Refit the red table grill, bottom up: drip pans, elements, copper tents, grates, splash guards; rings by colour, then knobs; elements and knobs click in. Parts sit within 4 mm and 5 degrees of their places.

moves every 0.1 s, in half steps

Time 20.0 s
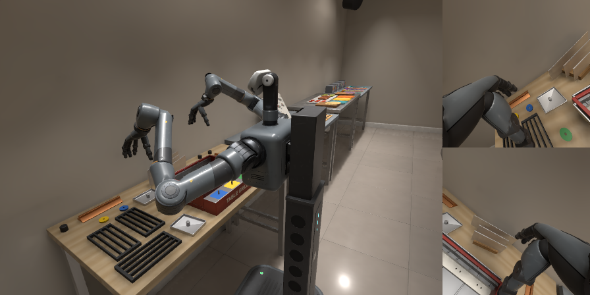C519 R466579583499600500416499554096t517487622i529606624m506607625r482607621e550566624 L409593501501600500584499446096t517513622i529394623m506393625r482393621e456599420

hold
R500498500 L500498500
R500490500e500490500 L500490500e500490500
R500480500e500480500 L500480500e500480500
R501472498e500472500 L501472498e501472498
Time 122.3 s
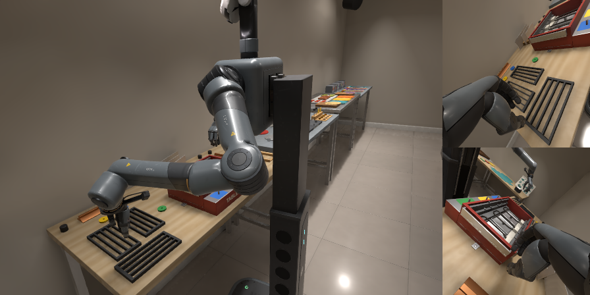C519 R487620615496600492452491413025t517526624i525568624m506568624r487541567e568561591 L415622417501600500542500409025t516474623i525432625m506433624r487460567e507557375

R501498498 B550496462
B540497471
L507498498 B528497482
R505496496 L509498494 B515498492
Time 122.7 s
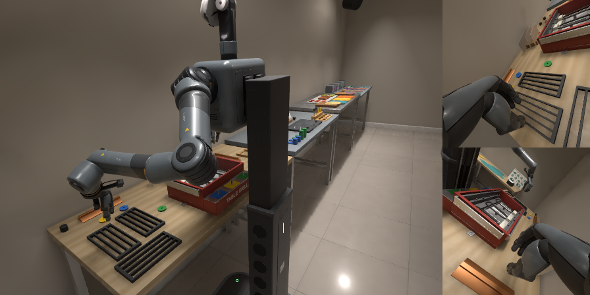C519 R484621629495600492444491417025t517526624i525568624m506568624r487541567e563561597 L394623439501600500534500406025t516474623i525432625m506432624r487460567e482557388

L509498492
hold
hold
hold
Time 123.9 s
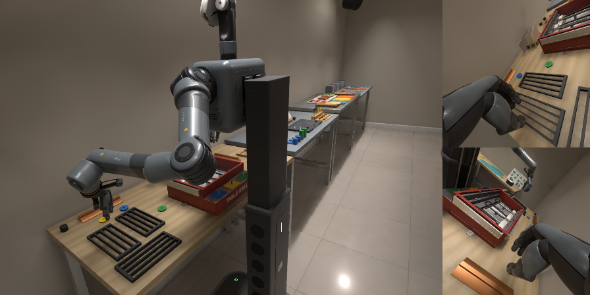C519 R484619629495600492444491417025t517526624i525568624m506568624r487541567e562560597 L394621438501600501534500406025t516474623i525432625m506432624r487460567e481557388

R500494503 L485462524500494500500
R502516504 L472472544502490501500
R500548507500502500500 L456490562503484502500
R497572510 L445510577503480502500
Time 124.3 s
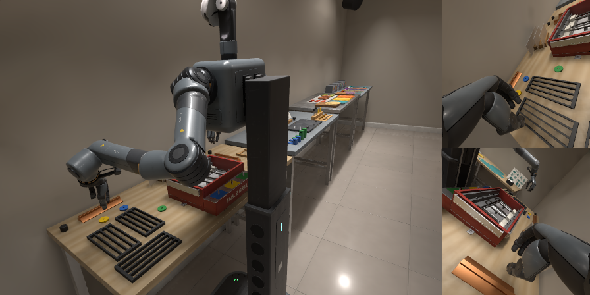C519 R485623630495600492444491418025t517526624i525568624m506568624r487541567e561562597 L389616447500600502541501409025t516474623i525432625m506432624r487460567e476558389

R497586510500502500500 L438524586502480501500
R497588510 L440528587503480502500
R498576509 L443528587503478502500
R502558504 L444528585503478502500e452556564
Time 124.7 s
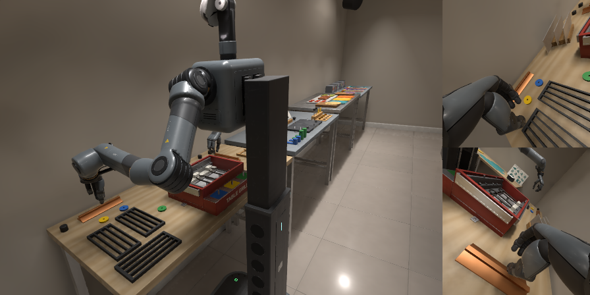C519 R484641632495600492443490418025t517526624i525568624m506568624r487541567e553567596 L376621465499600503554503416025t516474623i525432625m506432624r487460567e464568398

R502534501 L444528585503478502500e455556574
R500512500 L444528585502478504500e457552578
L443528587502480504500e459546582
L443528587504480505500
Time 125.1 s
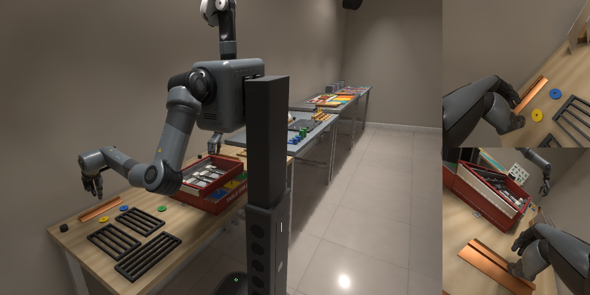C519 R484645632495600492443491418025t517526624i525568624m506568624r487541567e551568596 L363627484497600504566505425025t516474623i525432625m506432624r487460567e454579414

R502500501500502500500 L443530587504478505500
L443532587502478504500
R500500500 L447540581502480504500
L455552571502482504500
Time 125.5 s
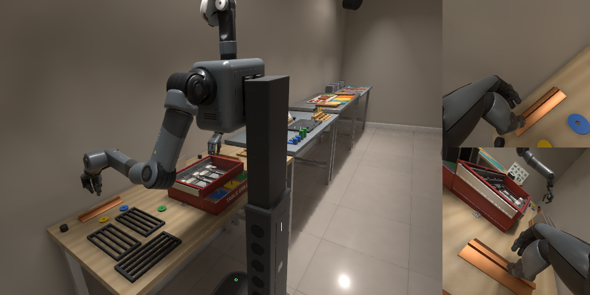C519 R484645632495600492442491419025t517526624i525568624m506568624r487541567e551568596 L352633500494600506576508435025t516474623i525432625m506432624r487460567e445585434

L469560552502488501500
L484558528502494501500
L494542511
L502520501
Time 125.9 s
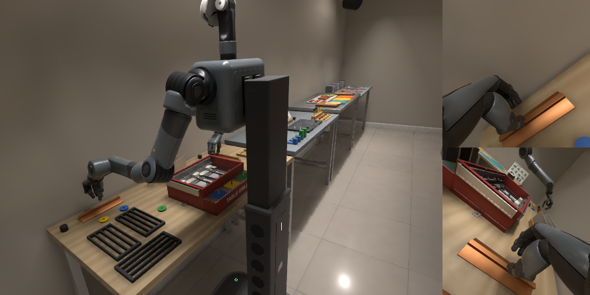C519 R484645632495600492442491419025t517526624i525568624m506568624r487541567e551568596 L346644509493600506580509441025t516474623i525432625m506432624r487460567e442585445

hold
hold
R500504500
R500520500
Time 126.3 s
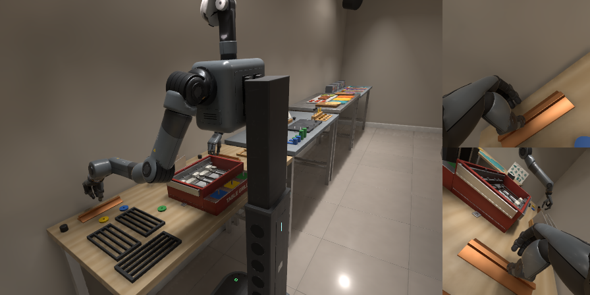C519 R484645632495600492442491419025t517526624i525568624m506568624r487541567e551568596 L346645509492600506580510441025t516474623i525432625m506432624r487460567e442585445

R500538500
R500546500
R499542502t500503500i500498500m500498500
R500534500t500505500i500496500m500496500
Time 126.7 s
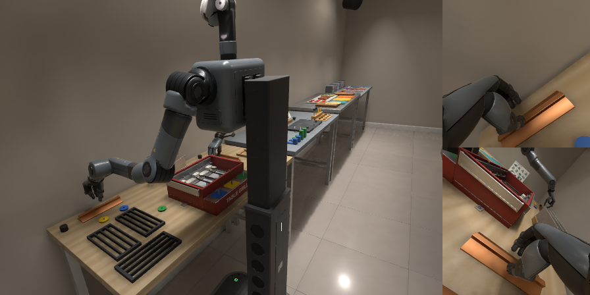C519 R484653632495600492442490419025t517526624i525568624m506568624r487541567e545570595 L346645509492600506580510441025t516474623i525432625m506432624r487460567e442585445

R500524500i500496500
R501514498t500504500i500496500m500496500
Rt500504500i500496500m500496500
Rt499504500i500496500m500496500
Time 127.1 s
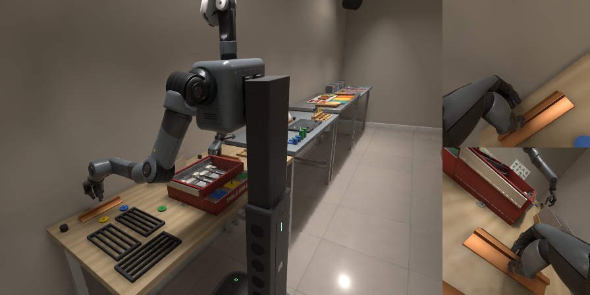C519 R484657632495600492442491419015t517531624i525562625m506562624r487541567e543571595 L346645509492600506580510441025t516474623i525432625m506432624r487460567e442585445

R500506500t500505500i500495500m500496500
Rt500506499i500495500m500496500
R498504499t500507499i500500499m500501500
Rt500508499i500501499
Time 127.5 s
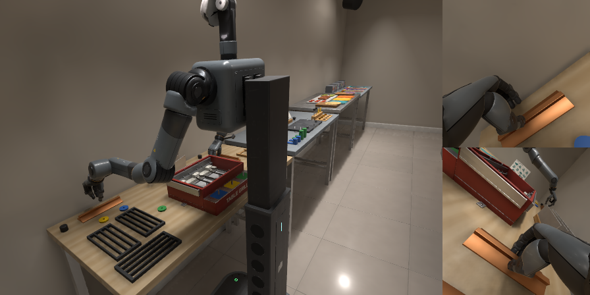C519 R484657632495600493443491419012t517531624i525559625m506560625r487541567e543571595 L346645509492600506580510441025t516474623i525432625m506432624r487460567e442585445

R500504500i500501500
R500502500t500508499
R500500497t500508499i500499500
Rt500506498i500497499m500498499
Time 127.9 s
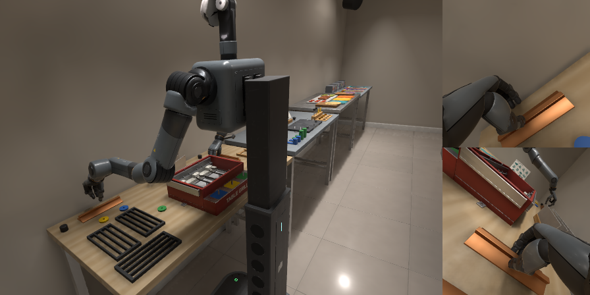C519 R484657632495600492442491419011t517535625i525562625m506563625r487541567e543571595 L346645509492600506580510441025t516474623i525432625m506432624r487460567e442586445

R498500499t501513496i499493498m500494498r500500498
Rt503520492i499489496m500491496r500500497
R498498499t503522491i499488496m500490496
Rt503522491i499488496m500490496r500500497
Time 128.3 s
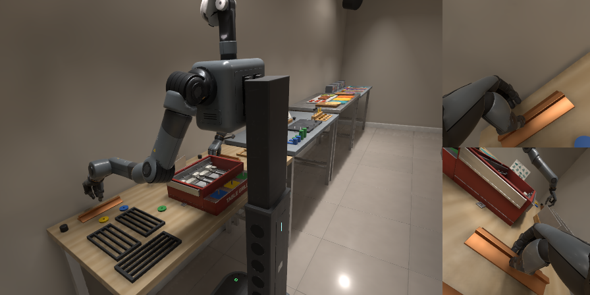C519 R484656632495600492443491419007t516538624i525561625m506562624r487541564e543571595 L346645509492600506580510441025t516474623i525432625m506432624r487460567e442586445

Rr500500497
hold
Rt503520492r500500497
L500500500
hold
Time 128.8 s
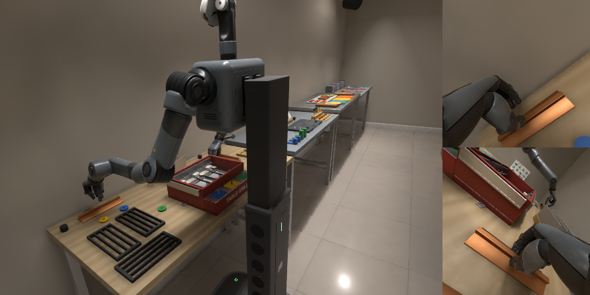C519 R484656632495600492443491419007t516538624i525561625m506562624r487541560e543571595 L346646509492600506580510441025t516474623i525432625m506432624r487460567e442585445

R503498500r500501497
hold
hold
hold
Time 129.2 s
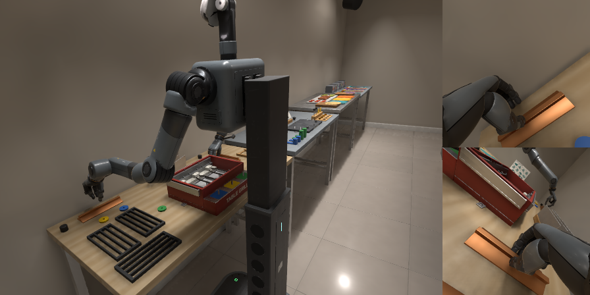C519 R484656632495600492443490419007t516538624i525561625m506562624r487542557e544571595 L346646509492600506580510441025t516474623i525432625m506432624r487460567e442585445

R500478497r500501499
R498452496
R499426492
R498408483
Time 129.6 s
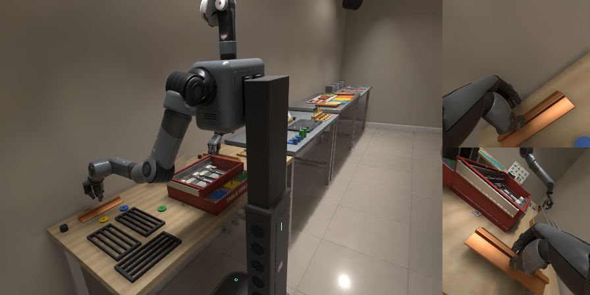C519 R484645631495600492442491419007t516538624i525561625m506562624r486543556e550569595 L346646510492600506580510441025t516474623i525432625m506432624r487460567e442585445

R494402471e559474501
R491408458e554474501
R487416448
R483426435
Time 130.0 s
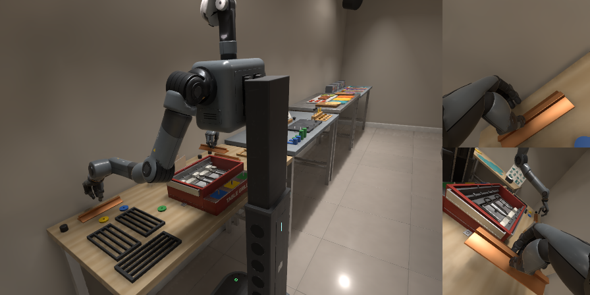C519 R482626621495600493442491419007t516538624i525561625m506562624r486543556e563564594 L346646509492600506580510441025t516474623i525432625m506432624r487460567e442585445

R480438423
R478450412
R477460403498500499500
R476470398
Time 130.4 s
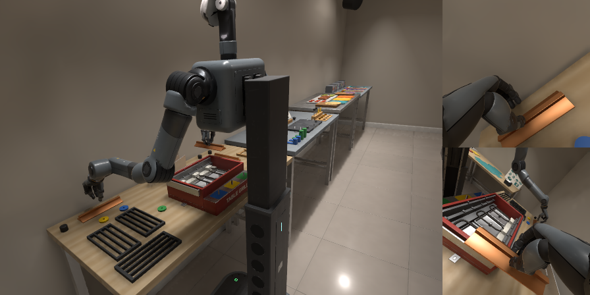C519 R478616605495600493442492419007t516538624i525561625m506562624r486543556e570563591 L346645509492600506580510441025t516474623i525432625m506432624r487460567e442585445

R474480394
R474486391
R475494389498500499500
R474500391
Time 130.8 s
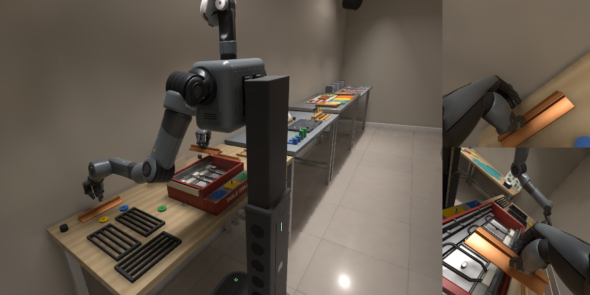C519 R472614579497600493442492419007t516538624i525561625m506562624r486543556e572565587 L346646509492600506580510441025t516474623i525432625m506432624r487460567e442585445

R472502390
R472504390500500500500
R474504391
R474506391e474538471
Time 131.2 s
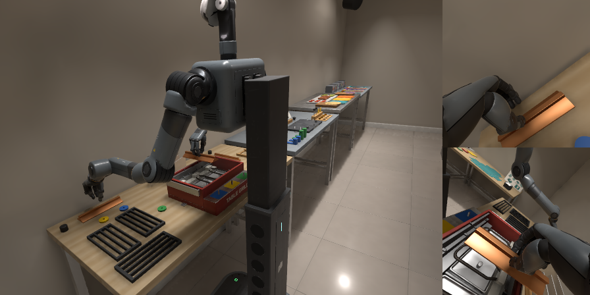C519 R466615555497600493442493419007t516538624i525561625m506562624r486543556e568571584 L346646509492600506580510441025t516474623i525432625m506432624r487460567e442585445

R474506391e469542465
R476508392500500500500e465542464
R477522400
R481536416
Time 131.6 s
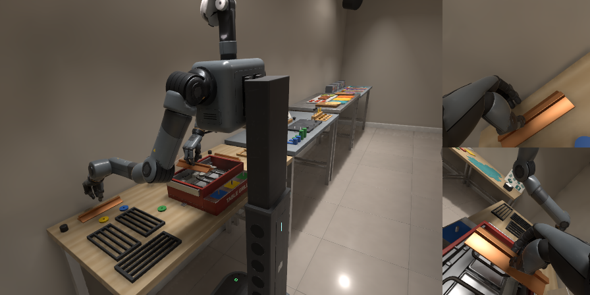C519 R460619533497600493442493419007t516538624i525561625m506562624r486543556e561580576 L346646509492600506580510441025t516474623i525432625m506432624r487460567e442585445

R489546444
R495548474 L500500500
R499532492
hold
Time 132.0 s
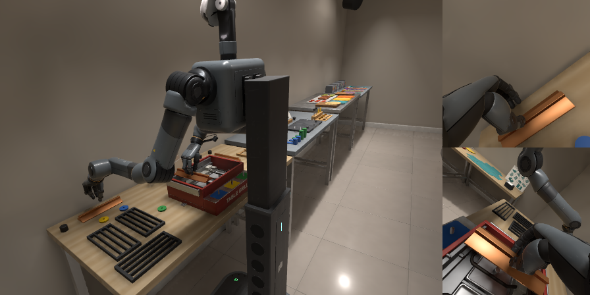C519 R459627528497600493442493419007t516538624i525561625m506562624r486543556e558583572 L346646509492600506580510441025t516474623i525432625m506432624r487460567e442585445

hold
hold
R500504500497500498500
R497510500495500494500
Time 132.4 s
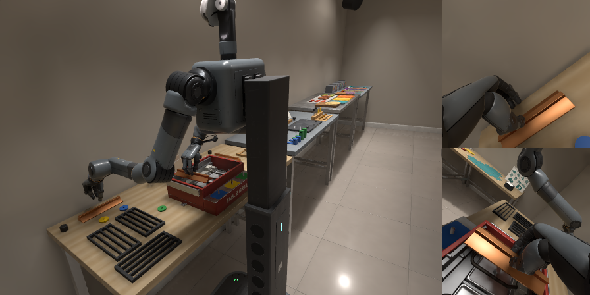C519 R459627528498600492442492419007t516538624i525561625m506562624r486543556e558583572 L346646509492600506580510441025t516474623i525432625m506432624r487460567e442585445

R496516502
R496516502
R495512504
R494506505
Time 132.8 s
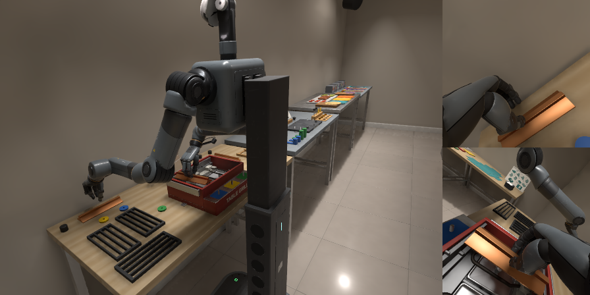C519 R458630528500600491442493419007t516538624i525561625m506562624r486543556e557583572 L346646509492600506580510441025t516474623i525432625m506432624r487460567e442585445

R496506502504500501500
R500510500511500498500
R504514495519500494500
R503518492524500491500
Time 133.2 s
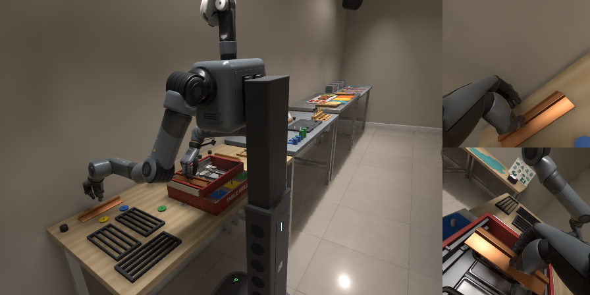C519 R458633528502600499442500419007t516538624i525561625m506562624r486543556e555584572 L346646509492600506580510441025t516474623i525432625m506432624r487460567e442585445

R500516493519500492500
R499514494509500494500
R496508492
R494504491499500502500
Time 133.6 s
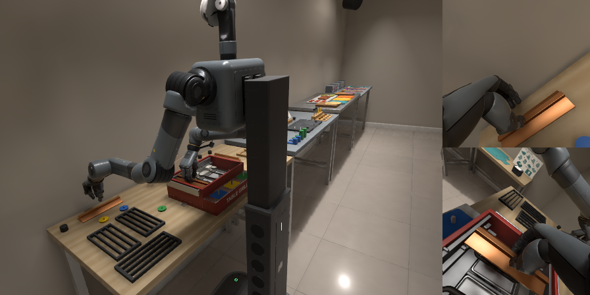C519 R458636527506600507442509419007t516538624i525561625m506562624r486543556e551585570 L346646509492600506580510441025t516474623i525432625m506432624r487460567e442585445

R498504499488500509500
R505506506479500514500e537490500
R507506508481500516500
R506506509487500510500
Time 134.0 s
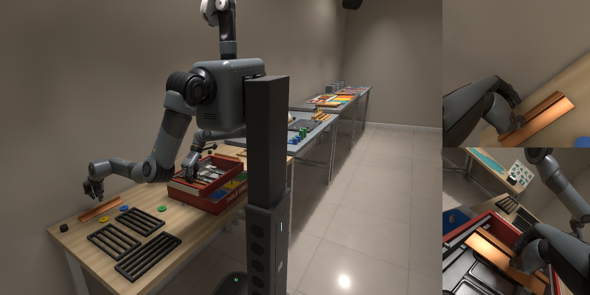C519 R458637527497600496442495419007t516538624i525561625m506561624r486543556e557584570 L346646509492600506580510441025t516474623i525432625m506432624r487460567e442585445

R502504507494500505500
R502504504
hold
R501500498
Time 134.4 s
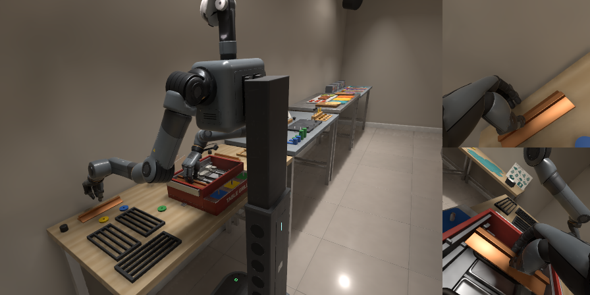C519 R458638528496600494442492419007t516538624i525561625m506561624r486543556e558583571 L346646509492600506580510441025t516474623i525432625m506432624r487460567e442585445

hold
hold
R500502500t502515495i499491497m500493497 L502520501500498500500
Rt501505498i500497499m500497499 L502542501
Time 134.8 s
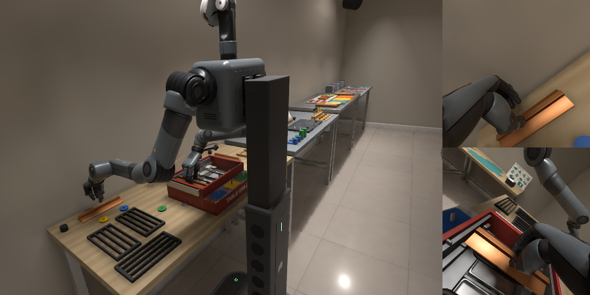C519 R458638528495600494442492419007t516538624i525561625m506561624r486543556e558583571 L346649509492600506581510442025t516474623i525432625m506432624r487460567e442586445

Rt500499500i500501500m500501500 L502548501
R500500500t500499500i500501500 L500544500t500498500i500503500m500502500
R501480498t500499500i500502500m500502500 L502536501t500496500i500505500m500505500
R502458501500502500500t500498500i500502500m500503500 L502526501i499505500
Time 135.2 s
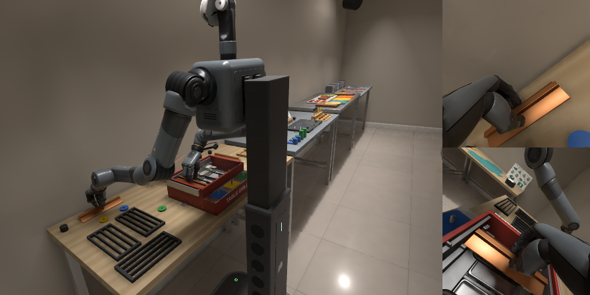C519 R458635528496600494442492419011t516535624i525563625m506563624r486543556e558583571 L346657510492600506581510442019t516472623i525436625m506436624r487460567e442586449

R504442511500508500500t500493500i501505500m500506500r500499502 L500512500t500496500i499506500m500505500
R509442524500516500500t500491500i501505500m500506500r500499505 Li499506500m500505500
R513460537500526500500i500503500m500503500r500498507 Lt500497500i499506500m500505500
R515480546498534499500m500499500r500498506 L501502498498500499500t500496501i499506500m500499500
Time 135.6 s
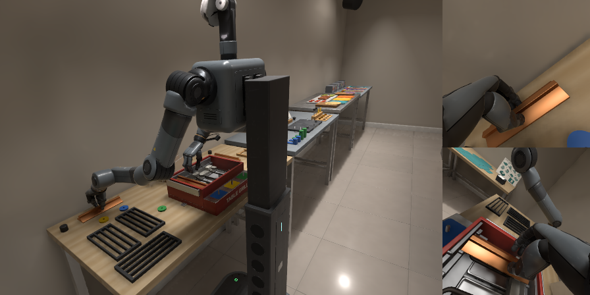C519 R460626532495600494433492426024t516528624i525568625m506569624r487541561e564581571 L346658510492599506581510442014t516470623i525441625m506439625r487460567e441585449

R516492552500538500500t501498500m500499500r500499505 L501502498t500495500i500501499m500499499
R518498553500540500500e553486462 Lt501494500i500500499
R518500553500538500500r500500502e549488457 L501502498t501492499
R516502552500538500500 L501500498
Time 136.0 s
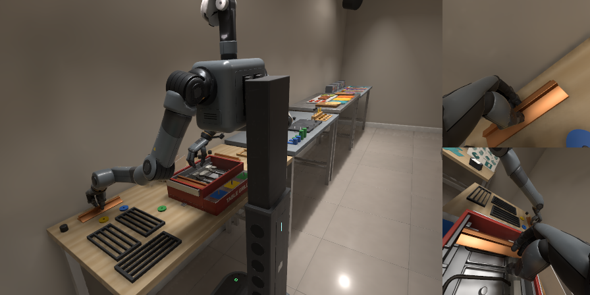C519 R465624545493600495413492451025t517526624i525568625m506568624r487540566e575578564 L347658509493600505581509442012t516467624i525439625m506438624r487460567e441585449

R516500552502538501500r500500501 Lt500492499
R518500553502538501500 L497500500t500493499
R518500553500538500500 L498498499t500493499
R516502552500540500500 Lt501494498i500505499m500501500
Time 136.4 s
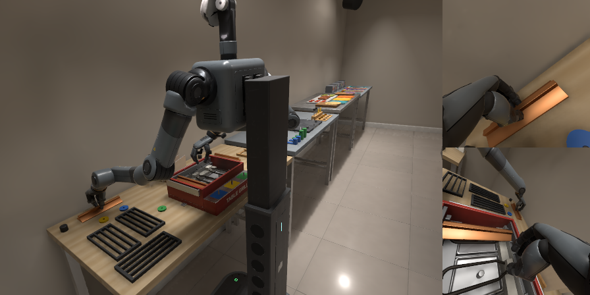C519 R468624557492600497403491478025t517526624i525568625m506568624r487540566e582575555 L346657509493600505581509442009t516463624i525438625m506437624r487460567e441585449

R516502552501540498500 L500498500t502487495i499509497m500506498r500500498
R519500552501538498500 Lt503480492i499513495m500509496r500500497
R519500552502538501500 Lt503479491i499513495m500510496
R519500552502538501500 Lm500509496r500500497
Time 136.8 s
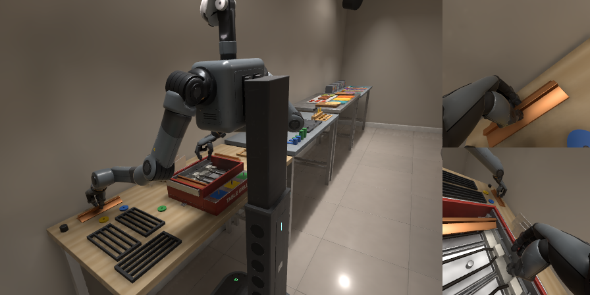C519 R472625568491600500401491507025t517526624i525568625m506568624r487540566e585574544 L346657509493600505581509442007t516463624i525440625m506439624r487460564e442585449

R518502553501538498500 L500498500t503479492r500500497
R518500553501538498500 Lr500500497
R517500550500538500500 Lr500500497
R519500552502538501500
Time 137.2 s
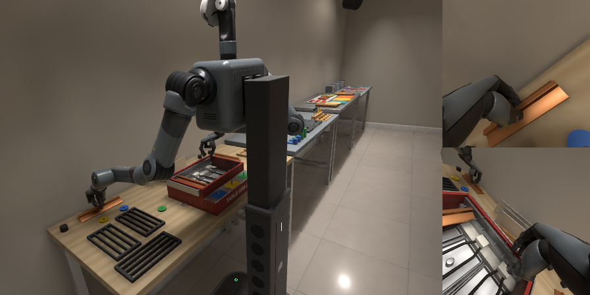C519 R475625578492600502405491532025t517526624i525568625m506568624r487540566e583576533 L346657509493600506581509442007t516463624i525440625m506439624r487460561e442585449

R518500553503538500500 L500498500r500499497
R516500552501538498500e473512465
R516500552500540500500e483508490
R519500552500538500500e492508507 Lr500499499
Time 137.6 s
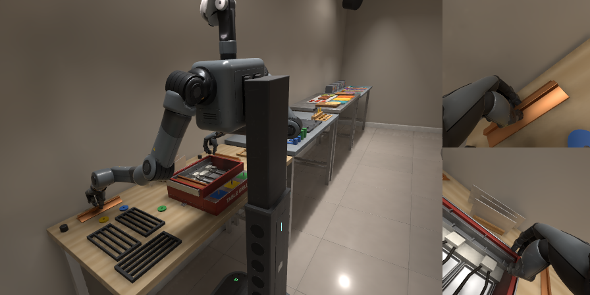C519 R480625591493600505421491560025t517526624i525568625m506568624r487540566e578578526 L346657509493600506581509442007t516463624i525440625m506439624r487459558e442585449

R518500553500538500500e488510506
R518502553500538500500e487510510
R519500552503538500500e492510521
R517500550501538498500e487512520
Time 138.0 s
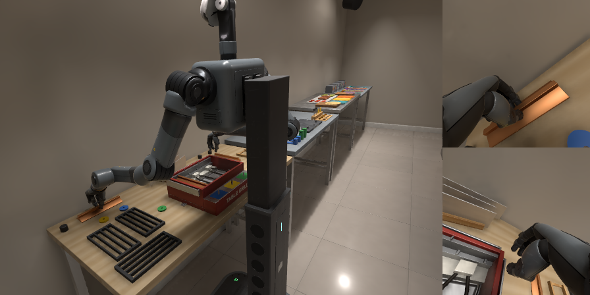C519 R483625601494600507438491578025t517526624i525568625m506568624r487540566e576580529 L346657509493600506581509442007t516463624i525440625m506439624r487458557e442585449

R516500552500538500500e485514524
R518500553500538500500e478516519 Lr500499499
R518500553501538498500e474518518
R518500553501538498500e477514528
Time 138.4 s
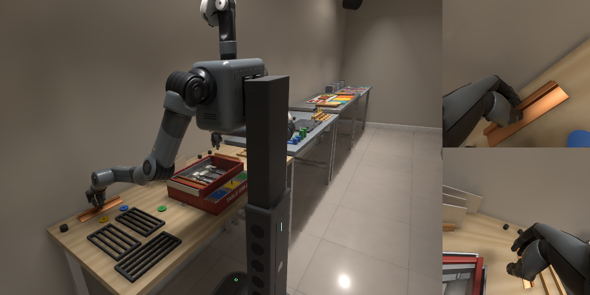C519 R487625612496600508463491592025t517526624i525568625m506568624r487540566e572583534 L346657509493600506581509442007t516463624i525440625m506439624r486457557e442585449

R516500552501538498500e474516525
R518500553500538500500e466518519
R517502550500538500500e472514531
R517500550501538498500e474512538
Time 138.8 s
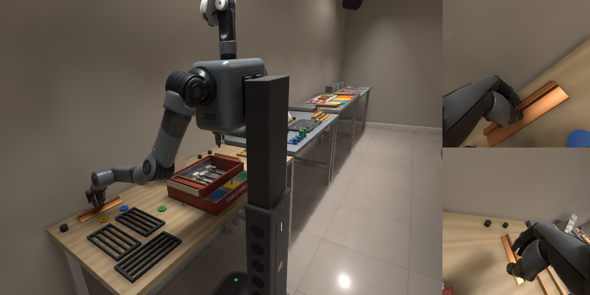C519 R491625625499600509494491599025t517526624i525568625m506568624r487540566e566586540 L346657509493600506581509442007t516463624i525440625m506439624r486457556e442585449

R518500553501538498500e463514533
R518500556500540500500e454516525
R518500553500540500500e456512532
R516502552501538498500e461508539
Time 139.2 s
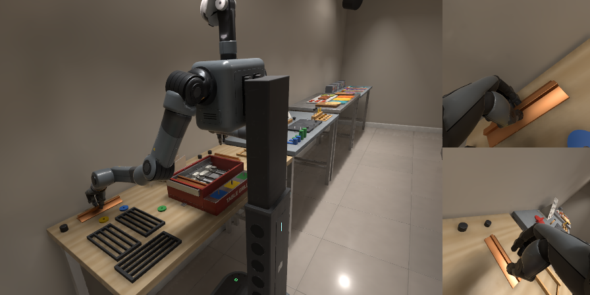C519 R495625636502600509523491597025t517526624i525568625m506568624r487540566e557589547 L346657509493600506581509442007t516463624i525440625m506439624r486457556e442585449

R516504552501538498500e465506544
R518510553501538498500e464504545
R517522548501534498500e464502538
R515534544500530500500
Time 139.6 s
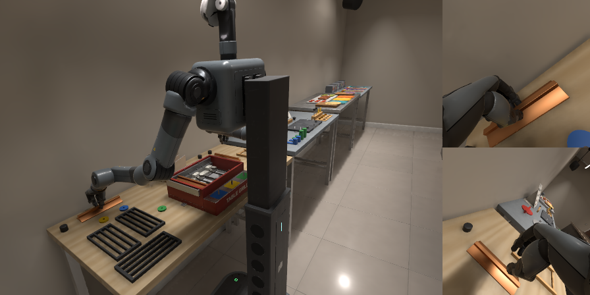C519 R499629647505600508548491587025t517526624i525568625m506568624r487540566e549590556 L346657510493600506581509442007t516463624i525440625m506439624r486457556e442585449

R512554534500526500500
R510570527500520500500
R508570516500512500500
R504558508500506500500
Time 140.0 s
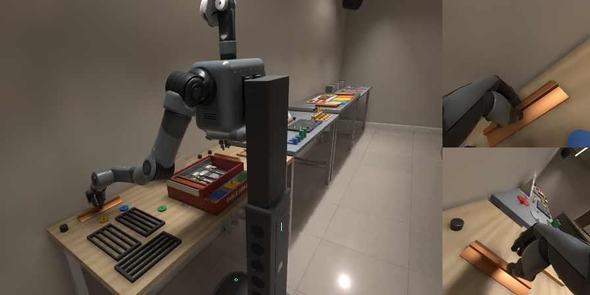C519 R501642652506600507559491580025t517526624i525568625m506568624r487540566e543590560 L346657509493600506581509442007t516463624i525440625m506439624r486457556e442585449

R502534501
hold
hold
hold
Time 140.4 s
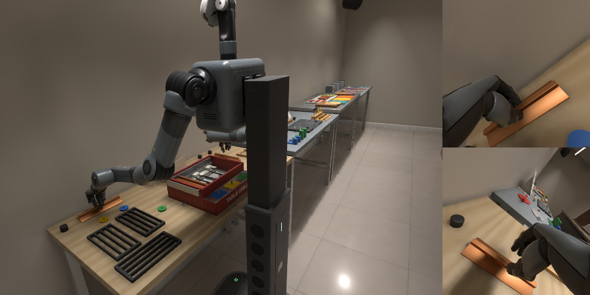C519 R501645652506600507559491580025t517526624i525568625m506568624r487540566e542590560 L346657509493600506581509442007t516463624i525440625m506439624r486457556e442585449

L502478501
L504454501
L510430503500504500500
L522416504500508500500t504479492
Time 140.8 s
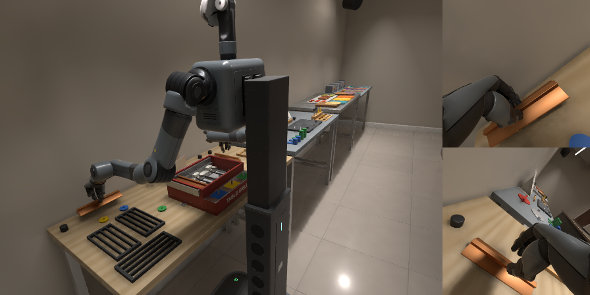C519 R501645652506600507559491580025t517526624i525568625m506568624r487540566e542590560 L348646510493600506580509440007t516463624i525440625m506439624r486457556e443586446

L534414508500512500500
L546424512500516500500
L561434518500522500500
L575442523500526500500
